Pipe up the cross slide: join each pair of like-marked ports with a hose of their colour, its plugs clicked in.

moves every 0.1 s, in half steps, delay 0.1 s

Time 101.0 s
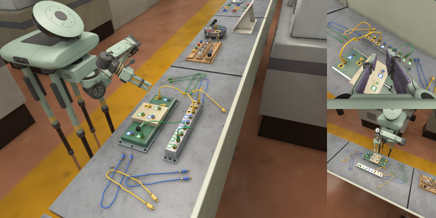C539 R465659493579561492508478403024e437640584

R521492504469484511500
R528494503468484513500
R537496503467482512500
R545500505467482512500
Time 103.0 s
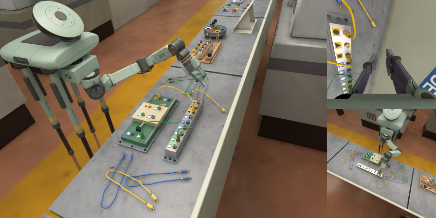C539 R544670504556575464578438492024e454674578

R542542506484486510500
R513512500
hold
hold
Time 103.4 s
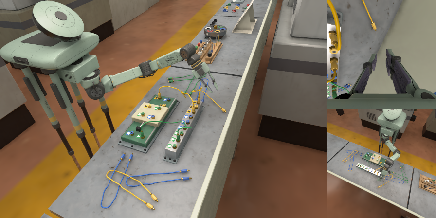C539 R554679505553575460583445507024e457678574

R500500500
hold
R512516502495496506500
R535548507484488514500
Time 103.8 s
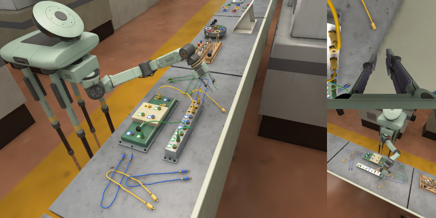C539 R555680505553575460584446508024e457679573

R548576507478482520500
R545582508476480521500
R537578506476478521500
R532574508477478522500
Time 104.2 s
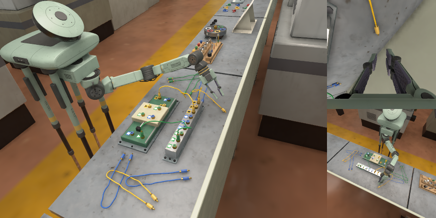C539 R563694507547575455588460526024e459684569

R524564506483484516500
R516554504
R508536502
R504516502
